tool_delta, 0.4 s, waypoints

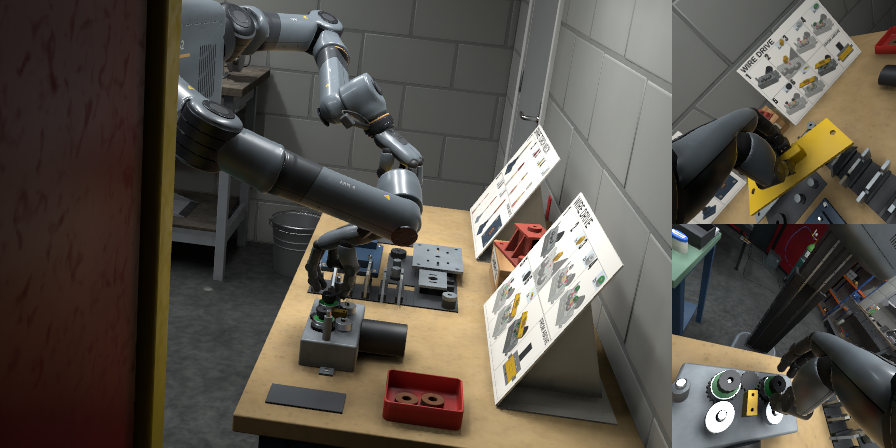R 49 586 1471, 0 100 1, -82 -1 57, 33, tips 16 22 123, 26 72 124, 6 73 124, -13 40 66. L 174 490 1762, 0 100 -1, -93 0 38, 7, tips 17 -34 123, 24 -57 125, 6 -57 124, -14 -43 56. Base. Camera 1534, 3 30 95, 100 -10 0

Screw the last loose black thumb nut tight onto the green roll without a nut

R501501500500501394499t500500500i500500500m500499500r500500500 L501501500500500499493t506461480i498523489m500519489r500500500 B500500500
